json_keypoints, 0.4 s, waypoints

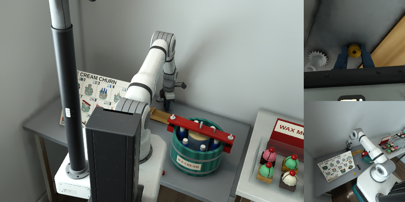R 684 -66 757, 0 0 -100, -91 -40 0, 27. Base. Camera -750 -182 1852, 80 11 -59, 18 -98 6
{"arm": {"points": [684.5, -65.9, 877.0, 705.7, -55.9, 756.9, 662.3, -75.1, 757.0]}, "base": [0.0, 0.0, 0.000]}

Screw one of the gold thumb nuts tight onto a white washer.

{"arm": {"points": [664.1, -83.2, 952.9, 682.8, -73.2, 832.9, 644.7, -92.7, 832.9]}}
